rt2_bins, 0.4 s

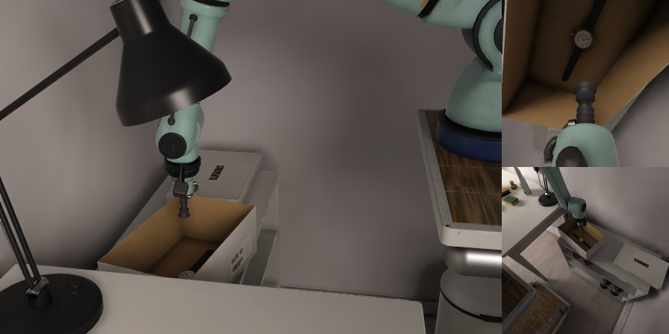R 809 -108 147, 5 -2 -100, 88 47 4, 40. Camera 469 877 703, 18 -90 -40, -98 -19 -2

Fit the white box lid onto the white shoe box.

0 131 84 145 122 80 104 0
